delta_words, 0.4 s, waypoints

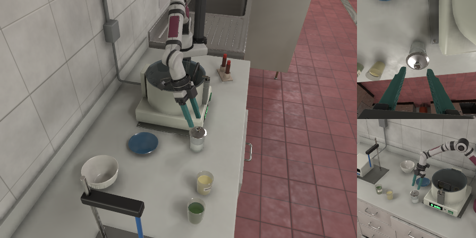R 68 656 736, 33 92 -19, 49 0 87, 46. Camera 1679, 1 66 75, 100 -1 0

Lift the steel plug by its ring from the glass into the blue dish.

R right 14 down 36 near 7
